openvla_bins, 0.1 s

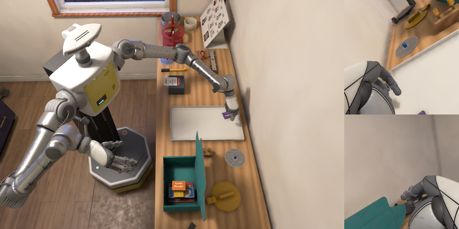R -176 149 935, 71 6 70, 52 62 -58, 104, tips 9 -10 133, 25 112 135, 7 113 135, -11 113 131. L 369 5 1540, 9 58 81, -29 -76 57, 36, tips 13 -15 127, 16 -87 129, 7 -47 80, -11 -44 71. Base. Camera 2194, 0 -55 -83

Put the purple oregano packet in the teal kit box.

128 128 128 128 128 128 255 128 128 128 128 128 128 128 128 128 128 128 128 127 123 130 129 124 132 78 128 128 127 128 129 127 128 128 128 128 128 128 128 128 128
